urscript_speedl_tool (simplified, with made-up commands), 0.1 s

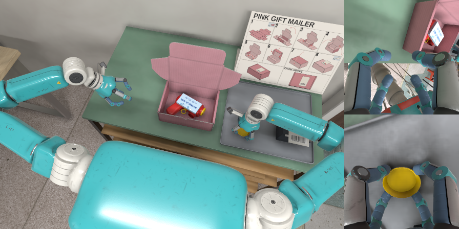R 289 884 358, -1 100 1, 96 0 28, 50, tips 0 -31 123, 32 0 123, 0 32 123, -32 0 123. L -201 737 449, 57 82 7, 50 -41 77, 47, tips 0 30 123, 30 0 124, 0 -30 123, -31 0 124. Base. Camera 1723, -2 90 44, 100 2 0

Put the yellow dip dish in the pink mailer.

right: speedl(in_tool([0.001, 0.000, -0.140, 0.00, 0.00, 0.00]), a=5)
right: rq_move(184)
right: set_thumb([0.000, 0.000, 0.000])
right: set_index([0.000, 0.000, 0.000])
right: set_middle([0.000, 0.000, 0.000])
right: set_ring([0.000, 0.000, 0.000])
left: speedl(in_tool([0.000, 0.000, 0.000, 0.00, 0.00, 0.00]), a=5)
left: rq_move(160)
left: set_thumb([0.000, 0.000, 0.000])
left: set_index([0.000, 0.000, 0.000])
left: set_middle([0.000, 0.000, 0.000])
left: set_ring([0.000, 0.000, 0.000])
set_base([0.000, 0.000, 0.00])
